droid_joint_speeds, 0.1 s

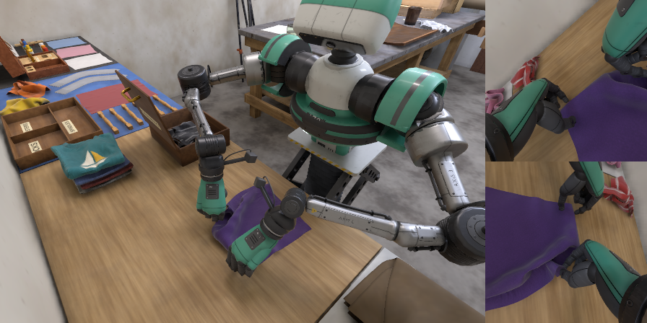R joints 88 37 -90 105 75 -71 20, 452 -51 28, -24 -27 -93, 61 70 -36, 0, tips 16 42 123, 16 55 124, 7 43 69, -10 41 62, -21 40 55. L joints 63 52 -70 117 39 -66 59, 502 107 16, -2 -9 -100, -98 18 0, 20, tips 15 -22 124, 16 -71 126, 6 -43 74, -10 -41 66, -21 -39 59. Torso joints 224. Base. Camera 749 384 641, -51 -59 -63, -75 66 0

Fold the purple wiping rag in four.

[0.00, 0.00, 0.00, 0.00, 0.00, 0.00, 0.00, 1.00, 0.006, 0.012, -0.011, 0.014, -0.010, -0.009, 0.000, 0.000, -0.016, 0.000, 0.000, -0.015, -0.004, -0.001, -0.016, 0.00, 0.00, 0.00, 0.00, 0.00, 0.00, 0.00, 0.79, 0.000, 0.000, 0.000, 0.000, 0.000, 0.000, 0.000, 0.000, 0.000, 0.000, 0.000, 0.000, 0.000, 0.000, 0.000, 0.000, 0.000, 0.000, 0.00]
